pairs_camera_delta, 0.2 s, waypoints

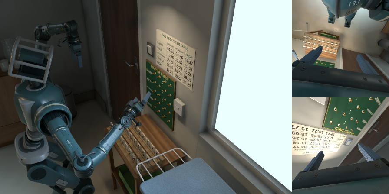R -21 1 1477, 45 -64 62, -62 27 74, 110. L -403 -210 1537, 2 83 55, -50 -47 73, 110. Camera 1930, -2 -83 -55

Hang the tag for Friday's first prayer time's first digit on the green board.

R: position x=+2 y=+74 z=+83 rotation rx=-3.9 ry=-10.8 rz=+30.1 | L: position x=+0 y=+0 z=+0
